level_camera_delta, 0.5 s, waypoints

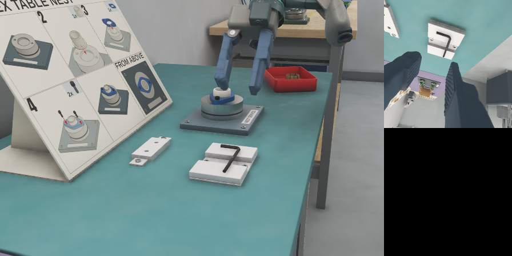R 94 180 685, -25 73 -64, 94 1 -35, 40. Camera 297, -1 35 94, 100 2 0

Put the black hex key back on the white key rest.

R504491513502500498500
